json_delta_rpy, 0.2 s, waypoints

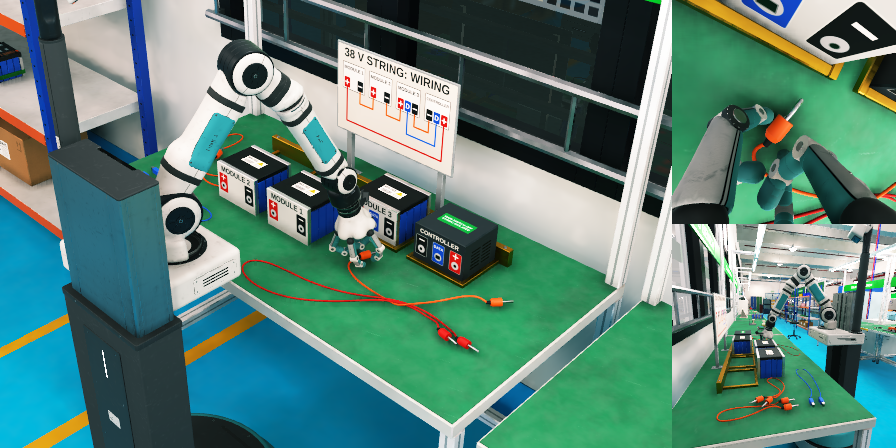R 528 -161 19, 24 -14 -96, -50 -87 0, 43, tips 0 -33 150, -20 7 93, 17 24 141, -15 21 147, -26 -8 108. Base. Camera -927 -1485 1394, 60 59 -54, 70 -71 1

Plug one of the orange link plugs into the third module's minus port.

{"arm": {"position": {"x": -3.5, "y": 3.6, "z": 15.0}, "rotation": {"roll": 0.2, "pitch": 0.0, "yaw": 0.4}, "grip": 0.23, "thumb": {"thumb_x": 0.0, "thumb_y": 2.6, "thumb_z": -1.4}, "index": {"index_x": -0.1, "index_y": 0.0, "index_z": 0.0}, "middle": {"middle_x": -0.4, "middle_y": -0.4, "middle_z": 1.0}, "ring": {"ring_x": 0.7, "ring_y": -6.1, "ring_z": 1.0}, "little": {"little_x": -0.7, "little_y": 0.0, "little_z": 0.3}}, "base": {"forward": -0.1, "left": 0.5, "turn_left": 0.0}}
